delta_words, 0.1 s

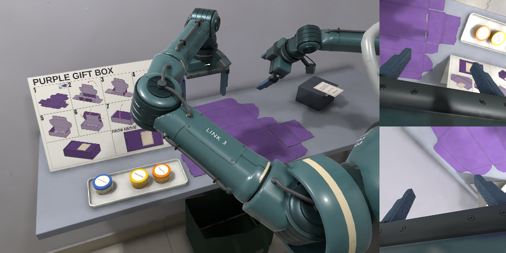R 236 500 923, -40 75 53, -23 48 -85, 110. L 32 479 749, 0 100 0, -94 0 -34, 110. Base. Camera 1569, -1 62 78, 100 1 0

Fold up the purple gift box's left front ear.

R right 34 down 27 near 3 tipnear 14 cw 17 tipright 1 L right 0 B500500500
